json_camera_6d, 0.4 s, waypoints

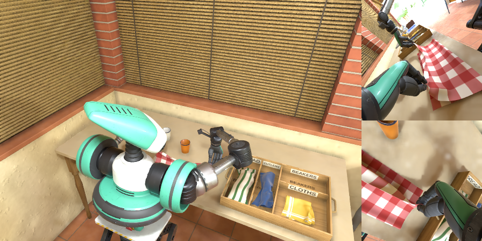R 173 258 1482, -27 96 -3, 35 12 93, 0, tips 13 38 124, 21 49 125, 4 50 126, -13 47 122, -28 49 109. L -135 186 1606, 17 87 45, -88 -7 46, 0, tips 12 -37 125, 21 -49 125, 4 -48 125, -13 -47 121, -28 -49 110. Base. Camera 1915, -1 -84 -54
{"right": {"position": [0.173, 0.258, 1.482], "rotation": [-0.897, -0.237, 0.373, 0.352, 0.124, 0.928], "gripper": 0.000, "thumb": [0.013, 0.038, 0.124], "index": [0.021, 0.049, 0.125], "middle": [0.004, 0.050, 0.126], "ring": [-0.013, 0.047, 0.122], "little": [-0.028, 0.049, 0.109]}, "left": {"position": [-0.135, 0.186, 1.606], "rotation": [-0.438, 0.480, -0.760, -0.883, -0.070, 0.465], "gripper": 0.000, "thumb": [0.012, -0.037, 0.125], "index": [0.021, -0.049, 0.125], "middle": [0.004, -0.048, 0.125], "ring": [-0.013, -0.047, 0.121], "little": [-0.028, -0.049, 0.110]}, "base": [0.000, 0.000, 0.000]}

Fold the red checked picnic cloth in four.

{"right": {"position": [0.179, 0.272, 1.505], "rotation": [-0.897, -0.236, 0.374, 0.355, 0.119, 0.927], "gripper": 0.000, "thumb": [0.016, 0.048, 0.122], "index": [0.020, 0.043, 0.124], "middle": [0.004, 0.047, 0.124], "ring": [-0.013, 0.047, 0.122], "little": [-0.027, 0.050, 0.109]}, "left": {"position": [-0.129, 0.200, 1.628], "rotation": [-0.433, 0.484, -0.761, -0.890, -0.095, 0.446], "gripper": 0.000, "thumb": [0.015, -0.047, 0.122], "index": [0.020, -0.044, 0.123], "middle": [0.004, -0.046, 0.124], "ring": [-0.013, -0.047, 0.121], "little": [-0.028, -0.049, 0.110]}, "base": [0.000, 0.000, 0.000]}
